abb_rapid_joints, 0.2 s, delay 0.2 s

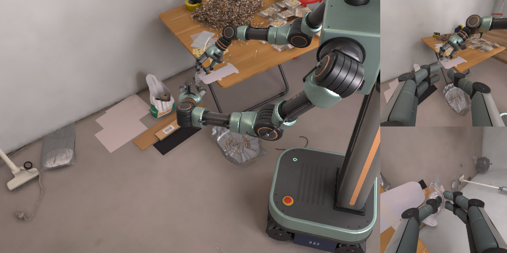R joints 20 15 62 52 -52 -55, 646 -273 609, 58 41 -70, 60 38 71, 0, tips 0 -8 145, 12 7 145, -12 7 145. L joints 27 -7 58 67 -75 -1, 596 -41 725, 18 -94 -30, -98 -18 -1, 13, tips 0 16 145, 12 -15 146, -12 -14 147. Torso joints 575. Camera 146 1086 1853, 27 -61 -75, -95 -29 -10
T_ROB_R: MoveAbsJ [19.7,15.4,62.3,51.7,-52.5,-55.3], vmax, fine, tool0;
T_ROB_R: g_MoveTo 0.0;
T_ROB_R: Set_thumb [0.0,-8.3,144.8];
T_ROB_R: Set_index [11.5,6.6,145.0];
T_ROB_R: Set_middle [-11.5,6.9,145.4];
T_ROB_L: MoveAbsJ [26.9,-6.6,58.2,67.1,-74.9,-1.0], vmax, fine, tool0;
T_ROB_L: g_MoveTo 12.9;
T_ROB_L: Set_thumb [0.0,15.5,145.1];
T_ROB_L: Set_index [11.5,-14.6,146.5];
T_ROB_L: Set_middle [-11.5,-14.4,146.7];
Set_torso [574.7];

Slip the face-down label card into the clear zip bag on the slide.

T_ROB_R: MoveAbsJ [21.1,14.7,54.7,56.1,-48.4,-62.5], vmax, fine, tool0;
T_ROB_R: Set_thumb [0.0,-5.1,143.3];
T_ROB_R: Set_index [11.5,4.3,143.8];
T_ROB_R: Set_middle [-11.5,4.1,144.1];
T_ROB_L: g_MoveTo 13.0;
T_ROB_L: Set_thumb [0.0,15.7,145.1];
T_ROB_L: Set_index [11.5,-14.7,146.4];
T_ROB_L: Set_middle [-11.5,-14.8,146.0];
